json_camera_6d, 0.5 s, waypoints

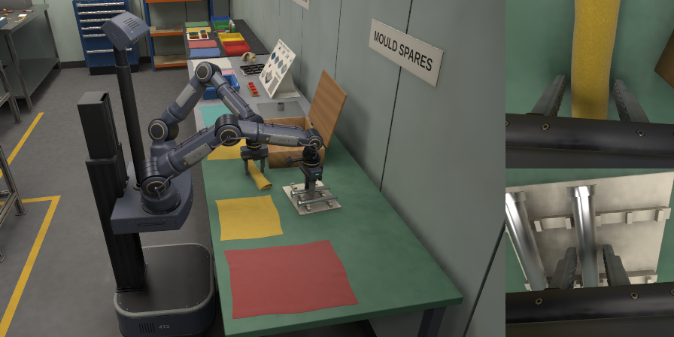R 224 86 1639, 2 86 51, -28 -49 83, 32. L 8 12 1813, 2 86 51, 97 -14 20, 59. Base. Camera 948, -2 -86 -51
{"right": {"position": [0.224, 0.086, 1.639], "rotation": [-0.959, 0.161, -0.232, -0.282, -0.485, 0.828], "gripper": 0.032}, "left": {"position": [0.008, 0.012, 1.813], "rotation": [-0.248, -0.489, 0.836, 0.969, -0.141, 0.205], "gripper": 0.059}, "base": [0.000, 0.000, 0.000]}

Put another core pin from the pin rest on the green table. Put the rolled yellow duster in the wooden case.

{"right": {"position": [0.223, 0.086, 1.639], "rotation": [-0.959, 0.161, -0.232, -0.282, -0.485, 0.828], "gripper": 0.000}, "left": {"position": [0.008, 0.012, 1.814], "rotation": [-0.251, -0.489, 0.836, 0.968, -0.142, 0.207], "gripper": 0.014}, "base": [0.000, 0.000, 0.000]}
